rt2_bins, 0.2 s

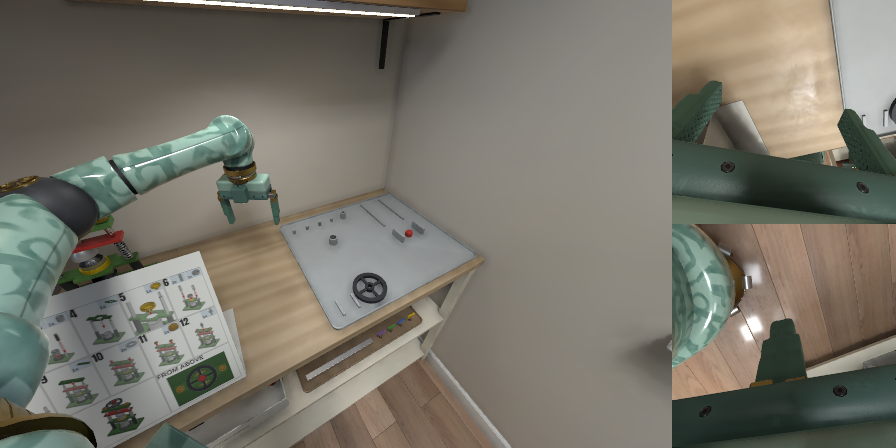R 151 -289 466, 19 -5 -98, 66 -73 17, 0. L 515 399 1065, -1 0 -100, 31 -95 0, 110. Base. Head 20 38. Camera 135 30 1425, 74 27 -61, 34 -94 0

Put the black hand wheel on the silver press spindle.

0 128 128 128 128 128 128 255 138 96 112 129 129 120 0 128 128 128 128 128
